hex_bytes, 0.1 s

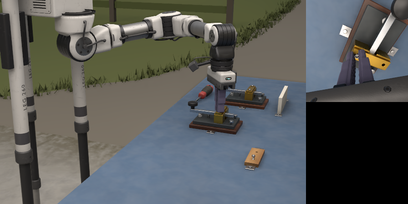R 206 452 1336, 1 100 0, -25 0 97, 8. Base. Camera 1375, 0 31 95, 100 0 0

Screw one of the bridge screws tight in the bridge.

8008008007FF805AD6FFF800800800
